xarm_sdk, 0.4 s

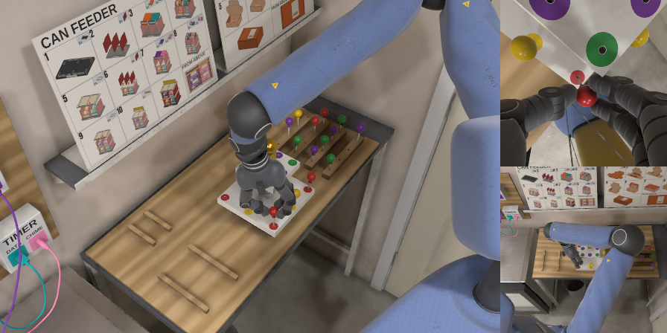R 580 45 152, -2 -24 -97, -36 -90 23, 12, tips 0 -18 176, 15 14 177, -15 18 178. Base. Camera -127 400 1091, 65 -27 -71, -38 -93 1
arm.set_servo_cartesian([579.7, 45.2, 152.0, 166.6, -4.0, -20.8])
arm.set_gripper_position(67)
arm.move_thumb(0.0, -18.2, 175.7)
arm.move_index(15.2, 14.5, 177.2)
arm.move_middle(-15.2, 18.3, 177.9)
base.move(0.0, 0.0, 0.0)

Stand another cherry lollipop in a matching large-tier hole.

arm.set_servo_cartesian([580.3, 44.5, 141.1, 166.6, -3.9, -20.8])
arm.set_gripper_position(97)
arm.move_thumb(0.0, -21.4, 175.9)
arm.move_index(15.2, 17.8, 177.6)
arm.move_middle(-15.2, 21.4, 178.0)
base.move(0.0, -0.1, 0.0)
